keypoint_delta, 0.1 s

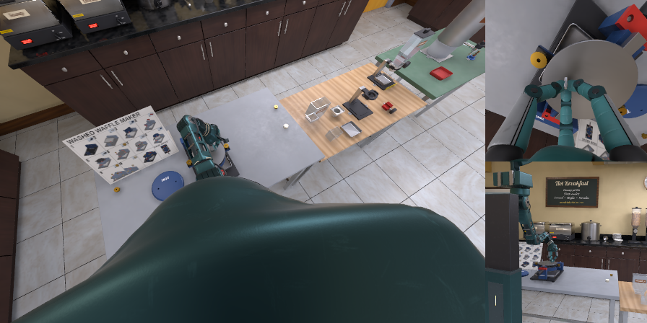R -150 747 442, 4 100 0, -84 3 -54, 0, tips 0 -8 152, 6 4 153, -5 3 152. Base. Camera 903, 0 90 43, 100 0 0

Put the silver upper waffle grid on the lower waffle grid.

R501500499541498526458501473t500532475i461477458m538478460
